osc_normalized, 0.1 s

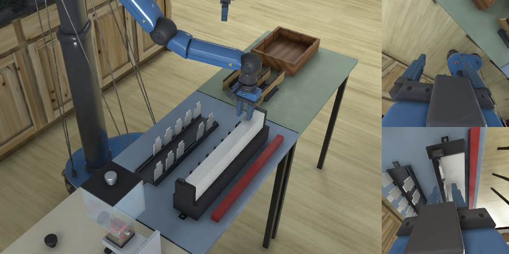R 615 -329 159, 0 0 -100, 88 -48 0, 32. L 501 395 202, 0 0 -100, 0 -100 0, 94. Base. Camera 552 -1627 1202, -8 75 -65, 99 11 0

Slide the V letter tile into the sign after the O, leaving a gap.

[-0.051, -0.024, 0.054, 0.000, 0.000, 0.000, 0.32, 0.000, 0.000, 0.000, 0.000, 0.000, 0.000, -1.00, 0.000, 0.000, 0.000]
